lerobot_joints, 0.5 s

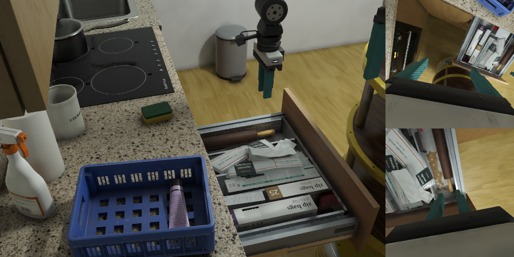R joints 22 40 -9 128 -15 8 -6, 424 -338 190, 0 1 -100, -14 -99 0, 30. L joints -7 8 -5 111 -9 61 7, 500 176 516, 0 0 -100, 0 -100 0, 110. Camera 966 552 865, -25 -74 -62, -93 36 -5
{"right_j1.pos": 22.3, "right_j2.pos": 40.1, "right_j3.pos": -8.7, "right_j4.pos": 127.7, "right_j5.pos": -14.8, "right_j6.pos": 8.5, "right_j7.pos": -6.2, "right_grip.pos": 28, "left_j1.pos": -7.2, "left_j2.pos": 8.5, "left_j3.pos": -5.4, "left_j4.pos": 111.5, "left_j5.pos": -9.5, "left_j6.pos": 60.6, "left_j7.pos": 6.5, "left_grip.pos": 100}

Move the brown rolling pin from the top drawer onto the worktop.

{"right_j1.pos": 20.7, "right_j2.pos": 45.2, "right_j3.pos": -10.2, "right_j4.pos": 126.5, "right_j5.pos": -14.0, "right_j6.pos": 4.6, "right_j7.pos": -4.7, "right_grip.pos": 28, "left_j1.pos": -7.4, "left_j2.pos": 8.5, "left_j3.pos": -5.4, "left_j4.pos": 111.6, "left_j5.pos": -9.7, "left_j6.pos": 60.5, "left_j7.pos": 6.8, "left_grip.pos": 100}
